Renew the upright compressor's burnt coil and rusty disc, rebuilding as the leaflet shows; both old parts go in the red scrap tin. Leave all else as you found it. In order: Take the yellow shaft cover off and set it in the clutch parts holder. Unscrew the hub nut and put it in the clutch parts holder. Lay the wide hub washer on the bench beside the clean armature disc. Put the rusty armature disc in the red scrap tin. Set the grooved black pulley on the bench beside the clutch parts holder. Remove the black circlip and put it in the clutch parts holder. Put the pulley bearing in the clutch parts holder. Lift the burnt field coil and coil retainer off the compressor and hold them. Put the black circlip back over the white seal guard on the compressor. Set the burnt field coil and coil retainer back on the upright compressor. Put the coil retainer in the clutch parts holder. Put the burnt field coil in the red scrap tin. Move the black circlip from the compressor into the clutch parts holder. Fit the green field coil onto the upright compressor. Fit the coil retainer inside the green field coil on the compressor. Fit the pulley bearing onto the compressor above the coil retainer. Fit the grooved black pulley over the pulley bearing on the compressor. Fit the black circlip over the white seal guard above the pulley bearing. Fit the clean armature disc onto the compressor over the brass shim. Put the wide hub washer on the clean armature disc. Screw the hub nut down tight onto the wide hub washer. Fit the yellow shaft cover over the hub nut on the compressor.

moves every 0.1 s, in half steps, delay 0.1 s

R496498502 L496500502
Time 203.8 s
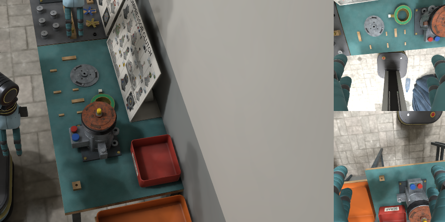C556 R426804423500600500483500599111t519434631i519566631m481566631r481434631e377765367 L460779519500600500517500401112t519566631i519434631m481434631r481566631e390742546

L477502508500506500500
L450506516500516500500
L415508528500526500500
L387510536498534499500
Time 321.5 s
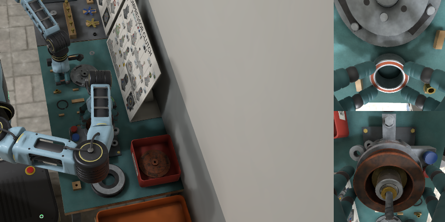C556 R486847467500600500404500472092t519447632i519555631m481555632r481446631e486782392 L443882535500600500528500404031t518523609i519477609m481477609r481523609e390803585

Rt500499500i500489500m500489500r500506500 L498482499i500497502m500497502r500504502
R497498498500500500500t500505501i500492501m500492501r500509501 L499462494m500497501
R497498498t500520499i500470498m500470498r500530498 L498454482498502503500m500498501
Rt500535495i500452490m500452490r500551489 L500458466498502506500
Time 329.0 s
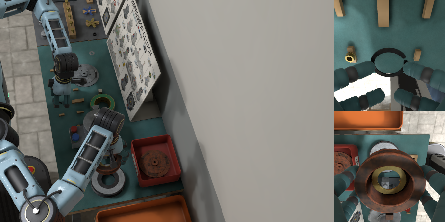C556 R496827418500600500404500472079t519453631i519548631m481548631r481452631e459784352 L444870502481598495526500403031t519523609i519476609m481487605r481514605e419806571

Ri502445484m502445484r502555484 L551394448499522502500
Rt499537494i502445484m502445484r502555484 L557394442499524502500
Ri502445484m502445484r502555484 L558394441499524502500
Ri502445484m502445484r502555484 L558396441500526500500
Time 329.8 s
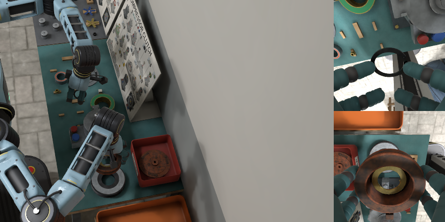C556 R496827418500600500404500472079t519453631i519548631m481548631r481452631e459785353 L464836484478598500499500400031t519523609i519476609m481487605r481514605e438789550

Ri502445484m502445484r502555484 L565432435500528497500e523426397
Ri502445484m502445484r502555484 L562458439500526497500e517452399
Ri502445484m502445484r502555484 L549504454500520497500
Ri502445484m502445484r502555484 L533548470500514497500
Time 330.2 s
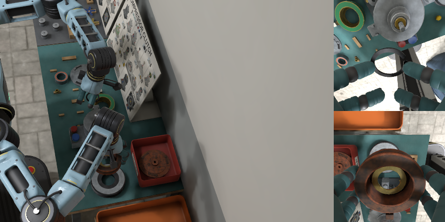C556 R496827418500600500404500472079t519453631i519548631m481548631r481452631e459784353 L476823473478598504482500402031t519523609i519476609m481487605r481514605e443776533

Ri502445484m502445484r502555484 L516580487
Ri502445484m502445484r502555484 L505590496
Ri502445484m502445484r502555484 L499584502
Ri502445484m502445484r502555484 L496568502
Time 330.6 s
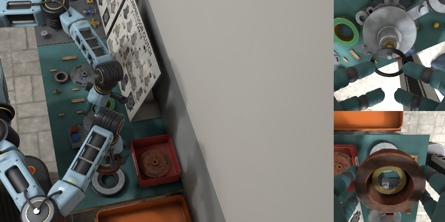C556 R496827418500600500404500472079t519453631i519548631m481548631r481452631e459784353 L481834469479598506476500403031t519523609i519476609m481487605r481514605e445780526

Ri502445484m502445484r502555484 L496542502
Ri502445484m502445484r502555484
Ri502445484m502445484r502555484 L496504502498500499500t500495499i500509496m500497502r500502502
Ri502445484m502445484r502555484 Lt500497500i500506497m500495503r500504503
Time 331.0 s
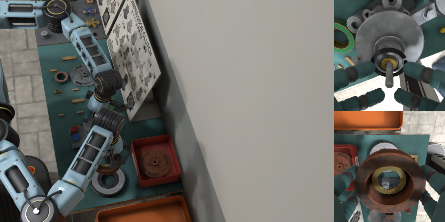C556 R496827418500600500404500472079t519453631i519548631m481548631r481452631e459784353 L481843469479598505476500403031t519523609i519476609m481487605r481514605e445785527

Ri502445484m502445484r502555484
Ri502445484m502445484r502555484 Lt500496498
Ri502445484m502445484r502555484 L494500501
Ri502445484m502445484r502555484
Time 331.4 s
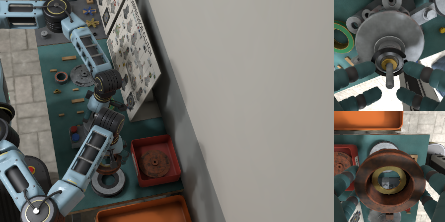C556 R496827418500600500404500472079t519453631i519548631m481548631r481452631e459784353 L481843469479598505476500403031t519523610i519476609m481482607r481517607e445785527

Ri502445484m502445484r502555484 L494504501
Ri502445484m502445484r502555484 L496504502
Ri502445484m502445484r502555484 L496504502
Ri502445484m502445484r502555484
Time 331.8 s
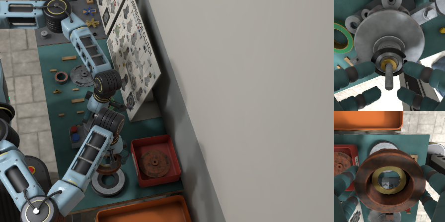C556 R496827418500600500404500472079t519453631i519548631m481548631r481452631e459784353 L481844469479598505476500403031t519523610i519476609m481482608r481518608e445785527

Ri502445484m502445484r502555484
Ri502445484m502445484r502555484
Ri502445484m502445484r502555484
Ri502445484m502445484r502555484
Ri502445484m502445484r502555484
Ri502445484m502445484r502555484 Lt500498499i500503499
Ri502445484m502445484r502555484 Lt500499500i500499500
Ri502445484m502445484r502555484 Lt500502500m500498500r500502500
Ri502445484m502445484r502555484 Lt500503501i500497502m500495500r500505500
R495492507i502445484m502445484r502555484 L496484502t500506504i500495505m500492504r500509504
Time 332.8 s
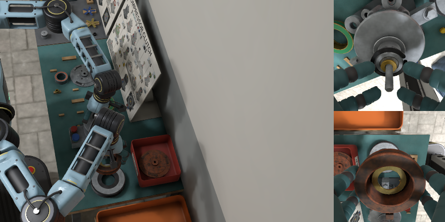C556 R496827418500600500404500472079t519453631i519548631m481548631r481452631e459784353 L481844469480598505476500403032t519523609i519476609m481482608r481518608e445785527

R494486515i502445484m502445484r502555484 L495458504i500495505m500492504
R490478535i502445484m502445484r502555484 L492434514500500497500t500502502i500497502r500506504
R486466559i502445484m502445484r502555484 L489424534499500494500i500500499
R480456581i502445484m502445484r502555484 L482430558497500493500t500499499
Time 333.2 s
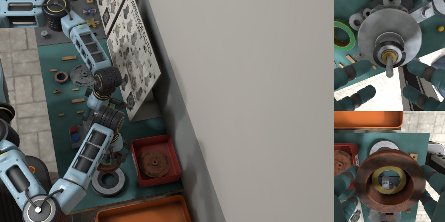C556 R496826420500600500404500472079t519453631i519548631m481548631r481452631e461783354 L481838469480598505476500403042t519529613i519471614m481474611r481526611e445782528

R476448600i502445484m502445484r502555484e562460565 L475446585497500491500
R475446612i502445484m502445484r502555484e564454579 L470466606498500489500
R475450617i502445484m502445484r502555484e561454587 L466480618496500488500
R473460615i502445484m502445484r502555484e555458592 L466488622496500488500
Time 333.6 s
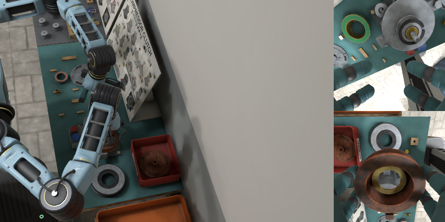C556 R492819436500600500404500472079t519453631i519548631m481548631r481452631e471777365 L477828482486599503476500403039t519528612i519472612m481473612r481527612e440777543

R473474613i502445484m503445484r502555484 L463492623496500488500
R476492605i502445484m503445484r502555484 L463492623498500486500
R478514592i503445484m503445484r502555484 L465492624498500486500
R483536573i503445484m503445484r503555484 L471494601498500489500
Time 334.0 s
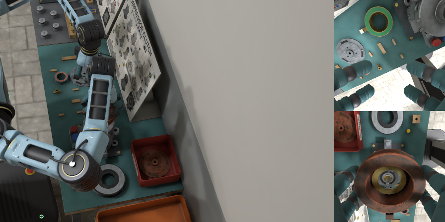C556 R488814458499600499404499472079t519453631i519548631m481548631r481452631e482770385 L471826506496600500476499403039t519528612i519472612m481473612r481527612e424778568

R486556551i503445484m503445484r503555484 L481498562
R491568530i503445484m503445484r503555484
R496574512i503445484m503445484r503555484
R499570502i503445484m503445484r503555484
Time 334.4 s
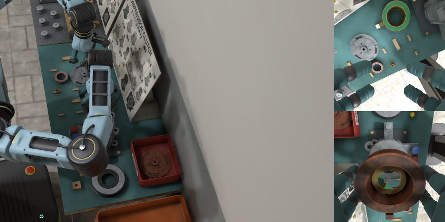C556 R485823467499600499404499472079t519453631i519548631m481548631r481452631e484773391 L468826517501600499476499403039t519528612i519472612m481473612r481527612e417778573

R498562499i503445484m503445484r503555484
R496544499501500498500i503445484m503445484r503554484
R496526499i503445484m503445484r503554484
R497512498i503445484m503445484r503554484
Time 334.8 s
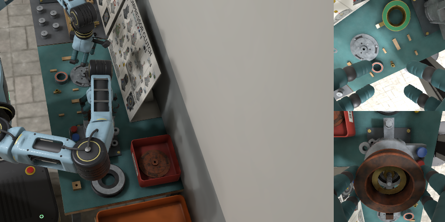C556 R486836468500600500404500472079t519453631i519548631m481548631r481452631e485778391 L468826516500600500476500403039t519528612i519472612m481473612r481527612e417778573

R498502499i503445484m503445484r503554484
Ri503445484m503445484r503554484
Ri503445484m503445484r503554484
Ri503445484m503445484r503554484
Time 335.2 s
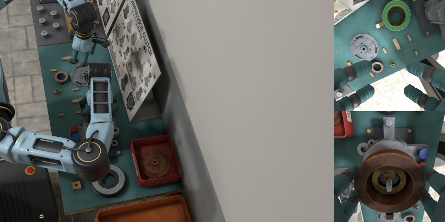C556 R486837468500600500404500472079t519453631i519548631m481548631r481452631e485779391 L468826516500600500476500403039t519528612i519472612m481473612r481527612e417778573

Ri503445484m503445484r503554484
R498496499i503445484m503445484r503554484
R500498497i503445484m503445484r503554484
R500506497i503445484m503445484r503554484e500498497
R500516497500502500500i503445484m503445484r503554484e500502503
R498526499500504500500i503445484m503445484r503554484e502508504 Le502494497
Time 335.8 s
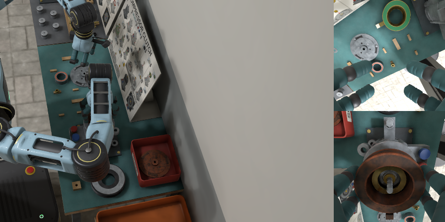C556 R486838467500600500404500472079t519453631i519548631m481548631r481452631e485779391 L468826516500600500476500403039t519528612i519472612m481473612r481527612e417778573

R498530499500506500500i503445484m503445484r503554484e503512507
R498526499i503445484m503445484r503554484
R498518499i503445484m503445484r503554484
R497506500501498498500i503445484m503445484r503554484
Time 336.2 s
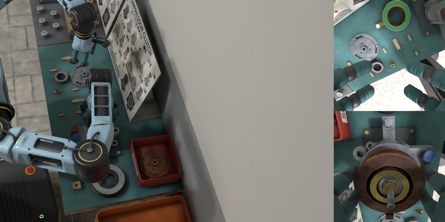C556 R486844467500600500403500475079t519453631i519548631m481548631r481452631e486780391 L468826516500600500476500403039t519528612i519472612m481473612r481527612e417778573

R496500502501494498500i503445484m503445484r503554484
R494496501500492500500i503445484m503445484r503554484
R493496500500492500500i503445484m503445484r503554484
R494496498500498500500i503445484m503445484r503554484
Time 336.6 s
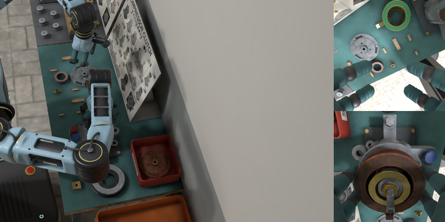C556 R486845467500600500404500471079t519453631i519548631m481548631r481452631e486781391 L468826516500600500476500403039t519528612i519472612m481473612r481527612e417778573

R497496498500504500500i503445484m503445484r503554484
R498496496500508500500i503445484m503445484r503554484
R500496497500504500500i503445484m503445484r503554484
R501496498500498500500i503445484m503445484r503554484
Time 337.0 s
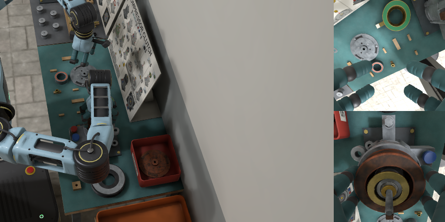C556 R486845467500600500404500474079t519453631i519548631m481548631r481452631e486781391 L468826516500600500476500403039t519528612i519472612m481473612r481527612e417778573

R502496501500492500500i503445484m503445484r503554484
R499498502i503445484m503445484r503554484
R497500500500498500500i503445484m503445484r503554484
R496502499500504500500i503445484m503445484r503554484
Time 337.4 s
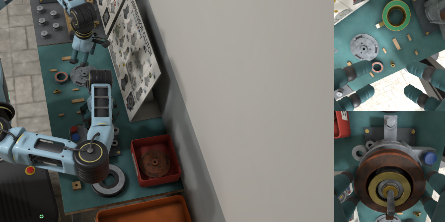C556 R486845467500600500404500470079t519453631i519548631m481548631r481452631e486781391 L468826516500600500476500403039t519528612i519472612m481473612r481527612e417778573

Ri503445484m503445484r503554484
R496504499i503445484m503445484r503554484
Ri503445484m503445484r503554484
Ri503445485m503445485r503554485
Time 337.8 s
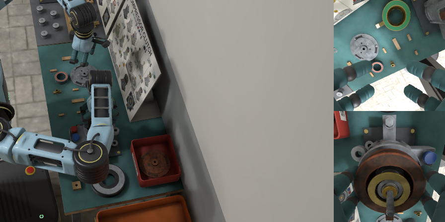C556 R486846467499600500404500472079t519453631i519548631m481548631r481453631e486781391 L468826516500600500476500403039t519528612i519472612m481473612r481527612e417778573

Ri503445485m503445485r503554485
Ri503445484m503445484r503554484
Ri503445484m503445484r503554484
R497498500498502499500i503445484m503445484r503554484
R499490502498508499500i503445485m503445485r503554485
R500488500498508499500i503445484m503445484r503554484
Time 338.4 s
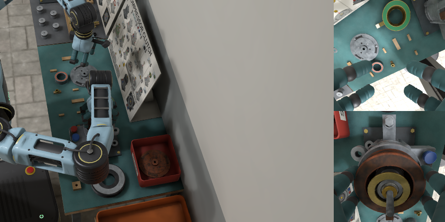C556 R486846467499600501404500473079t519453631i519548631m481548631r481453631e486781391 L468826516500600500476500403039t519528612i519472612m481473612r481527612e417778573

R502490501i503445485m503445485r503554485
R502494501501500498500i503445485m503445485r503554484
R500496503501494498500i503445485m503445485r503554484
R499496502501490498500i503445485m503445485r503554484
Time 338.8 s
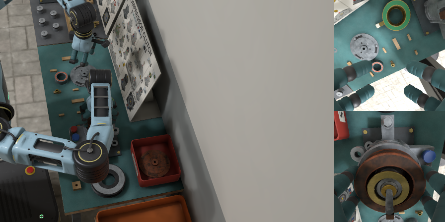C556 R486845467499600500403499474079t519453631i519549631m481549631r481453631e486781391 L468826516500600500476500403039t519528612i519472612m481473612r481527612e417778573

R496496502500490500500i503445484m503445484r503554484
R494496498500498500500i503445484m503445484r503554484
R493494495500508500500i503445484m503445484r503554484
R496494495501512498500i503445484m503445484r503554484
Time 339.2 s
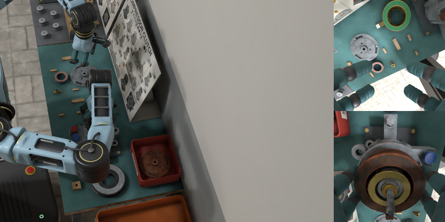C556 R486845468499600500404499471079t519453631i519548631m481548631r481453631e486781392 L468826516500600500476500403039t519528612i519472612m481473612r481527612e417778573

R501494496501506498500i503445484m503445484r503554484
R503496500500496500500i503445484m503445484r503554484
R503496502500488500500i503445484m503445485r503554484
R500498503i503445485m503445485r503554485
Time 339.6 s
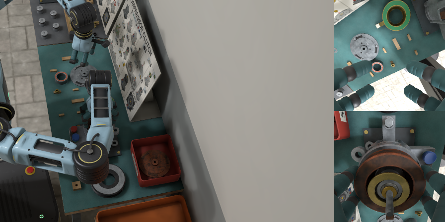C556 R486845467500600500404500472079t519453631i519548631m481548631r481453631e486781391 L468826516500600500476500403039t519528612i519472612m481473612r481527612e417778573

R497500500500500500500i503445484m503445484r503554484
R494502498500506500500i503445484m503445484r503554484
R494504498i503445484m503445484r503554484
R496504499i503445484m503445484r503554484
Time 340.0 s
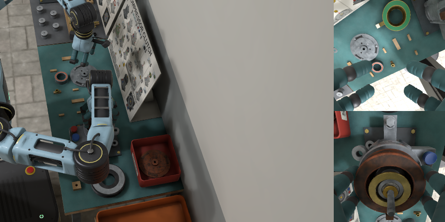C556 R486845467499600500404500472079t519453631i519548631m481548631r481453631e486782391 L468826516500600500476500403039t519528612i519472612m481473612r481527612e417778573

Ri503445484m503445484r503554484
Ri503445484m503445484r503554484
Ri503445484m503445484r503554484
Ri503445484m503445484r503554484
Ri503445484m503445484r503554484
R497498500498504499500i503445484m503445484r503554484
R500490500498510499500i503445484m503445484r503554484
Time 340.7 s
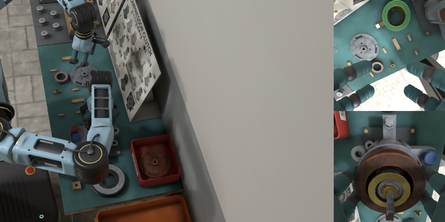C556 R486846467499600501404499472079t519453631i519548631m481548631r481453631e486782391 L468826516500600500476500403039t519528612i519472612m481473612r481527612e417778573

R502488501498512499500i503445484m503445484r503554484
R502492501t499537494i503445485m503445485r503554484
R503496502500500497500i503445485m503445485r503554484
R502496504501490498500i503445485m503445485r503554484
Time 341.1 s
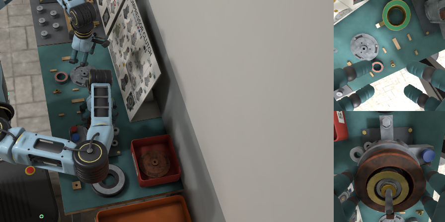C556 R486845467499600500403499476079t519453631i519549631m481549631r481453631e486782391 L468826516500600500476500403039t519528612i519472612m481473612r481527612e417778573

R499496504501486498500i503445485m503445485r503554484
R494496501501486498500i503445484m503445484r503554484
R492496497501496498500i503445484m503445484r503554484
R493496493501512498500i503445484m503445484r503554484
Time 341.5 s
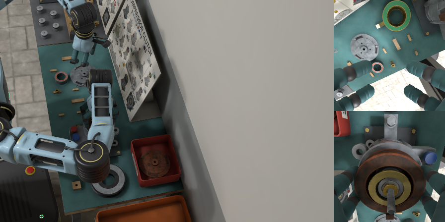C556 R486845468500600500405500469079t518453631i519548631m481548631r481453631e486782392 L468826516500600500476500403039t519528612i519472612m481473612r481527612e417778573

R496496492500516500500i503445484m503445484r503554484
R499496494500508500500i503445484m503445484r503554484
R504496498500496500500i503445484m503445484r503554484
R505496503500484500500i503445484m503445484r503554484
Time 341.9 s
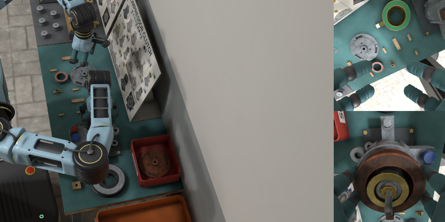C556 R486845467500600500403500474079t518453631i519549631m481549631r481453631e486782391 L468826516500600500476500403039t519528612i519472612m481473612r481527612e417778573

R502498504i503445484m503445484r503554484
R496500502500498500500i503445484m503445484r503554484e501494506
R493502500500508500500i503445484m503445484r503554484
R493504500i503445484m503445484r503554484
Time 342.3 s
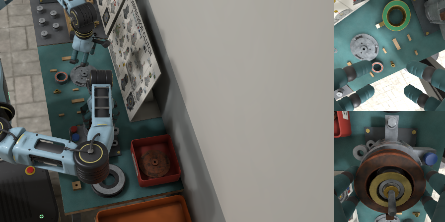C556 R486845467500600500405500470079t518453631i519548631m481549631r481453631e486782391 L468826516500600500476500403039t519528612i519472612m481473612r481527612e417778573

R496504499i503445484m503445484r503554484
Ri503445484m503445484r503554484
Ri503445484m503445484r503554484
Ri503445484m503445484r503554484
Ri503445484m503445484r503554484
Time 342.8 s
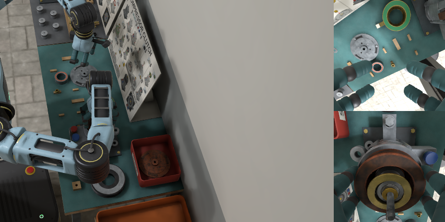C556 R486847467499600500404500472079t518453631i519549631m481549631r481453631e486782391 L468826516500600500476500403039t519528612i519472612m481473612r481527612e417778573

Ri503445484m503445484r503554484
Ri503445484m503445484r503554484
Ri503445484m503445484r503554484
R498496496i503445484m503445484r503554484
Ri503445484m503445484r503554484
Ri503445484m503445484r503554484
Ri503445484m503445484r503554484
Ri503445484m503445484r503554484
Ri503445484m503445484r503554484
R498500496t499529497i502457492m502457492r502542492
Rt500510500i501485500m501485500r501515500
R498498496498498499500t500499500i500501500m500501500r500499500
Rt500497500i500503500m500503500r500497500
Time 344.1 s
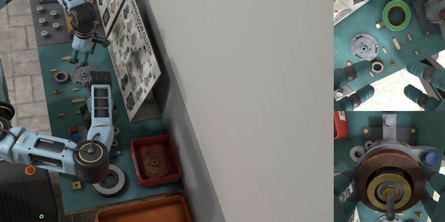C556 R486847467499600500404500472081t518452631i519549631m481550631r481452631e486782391 L468826516500600500476500403039t519528612i519472612m481473612r481527612e417778573

R498496496500500500500t500495500i500505500m500505500r500495500
R501478488t500485500i500514500m500514500r500486500
R502460477i500512500r500485500 L501498491
R508452454t500491500i500508500m500508500r500491500 L513500453
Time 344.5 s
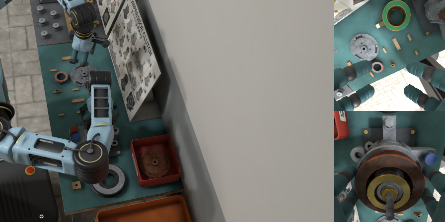C556 R486846467500600500404500472093t518446631i519555631m481555631r481446631e486781391 L468826516500600500476500403039t519528612i519472612m481473612r481527612e417778573

R511454432t500499500i500502500m500501500 L528502410
R516460407m500499500r500501500 L539504378
R519464392i500499500 L544504367
R521466386 L543504364
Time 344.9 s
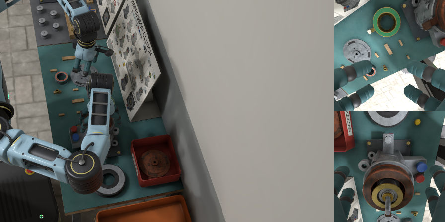C556 R489837454500600501404500472109t518438631i519563631m481563631r481437631e479780375 L474827501499600500476500403039t519528612i519472612m481473612r481527612e430777560

R518466386 L541506368
R519466389 L539518374
R519466389 L536534386
R519466389 L528556410
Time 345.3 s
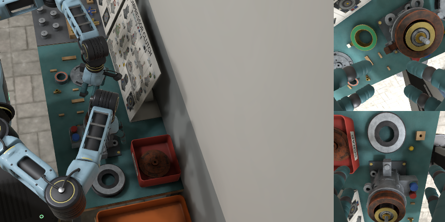C556 R492832436500600501404500472108t518438631i519562631m481563631r481437631e471781363 L481828481499600500477500403039t519528612i519472612m481473612r481527612e439777545

R518468393 L519572438
R513476426 L510574468
L504566488
L500542500
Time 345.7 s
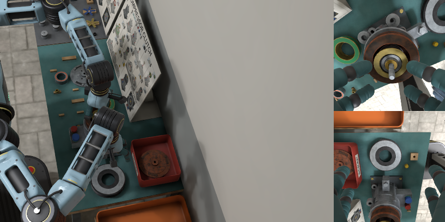C556 R496826418500600501404500472108t518438631i519562631m481563631r481437631e459784352 L485839468499600500477500403039t519528612i519472612m481473612r481527612e444782532

L498520503
R497498500498500499500
hold
hold
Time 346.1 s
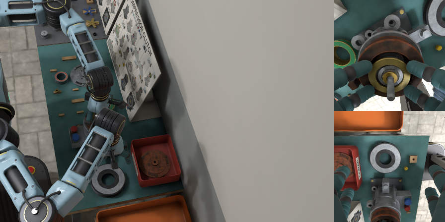C556 R497826417500600500404500472108t518438631i519562631m481563631r481437631e459784352 L486845468500600500476500403039t519528612i519472612m481473612r481527612e444785532

hold
hold
R498498503
R498498506
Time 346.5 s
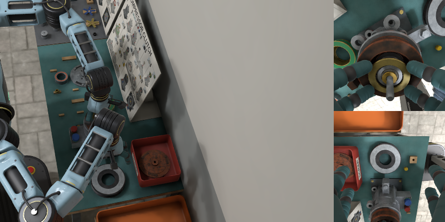C556 R496826417500600500404500472108t518438631i519562631m481563631r481437631e459784352 L486845468500600500476500403039t519528612i519472612m481473612r481527612e444785532

hold
hold
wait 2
L497500500t500497498i500503498m500503498r500498498
L499502502
